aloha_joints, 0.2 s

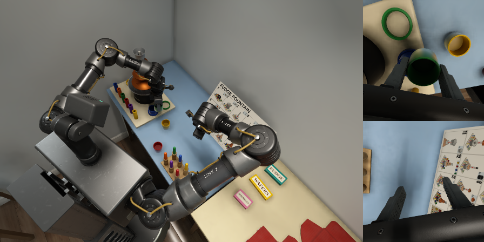R joints 123 28 -119 125 -57 -3 87, 505 -168 972, 33 13 -94, 93 11 34, 68. L joints 105 18 -120 93 -64 14 -60, 552 168 859, -1 0 -100, -70 -71 1, 53. Torso joints 668. Base. Camera -6 -375 1867, 46 30 -83, 60 -80 4
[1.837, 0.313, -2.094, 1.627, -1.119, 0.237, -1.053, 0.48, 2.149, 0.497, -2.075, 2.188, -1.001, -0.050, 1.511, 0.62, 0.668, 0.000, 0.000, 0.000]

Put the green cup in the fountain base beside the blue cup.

[1.798, 0.254, -2.154, 1.381, -1.091, 0.311, -1.214, 0.41, 2.148, 0.497, -2.076, 2.188, -1.001, -0.052, 1.510, 0.62, 0.668, 0.000, 0.000, 0.000]
